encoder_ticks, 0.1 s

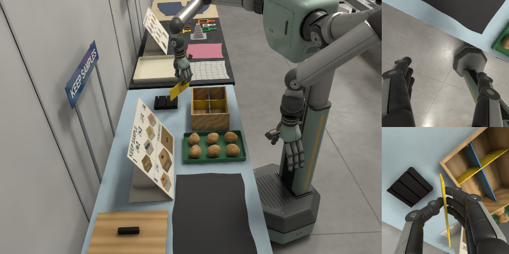R joints 91 59 -108 99 -71 4 3, 488 -343 180, -5 10 -99, -59 80 11, 0, tips 0 -10 144, 23 5 146, 0 6 146, -23 6 146. L joints -21 119 -10 127 -48 4 -138, 348 437 231, 0 0 -100, 0 -100 0, 126, tips 0 76 145, 23 -74 147, 0 -74 147, -23 -74 147. Torso joints 889. Base. Camera 942 1173 1052, -24 -76 -60, -94 34 -5
3080,2718,816,3175,1238,2093,2086,0,0,-10,144,23,5,146,0,6,146,-23,6,146,1810,3407,1931,3497,1507,2090,474,126,0,76,145,23,-74,147,0,-74,147,-23,-74,147,889,0,0,2048

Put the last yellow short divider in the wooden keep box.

3080,2717,817,3174,1238,2093,2086,0,0,16,127,23,-10,138,0,-8,139,-23,-9,138,1809,3407,1932,3495,1507,2091,474,126,0,76,145,23,-74,147,0,-74,147,-23,-74,147,889,4,43,2009
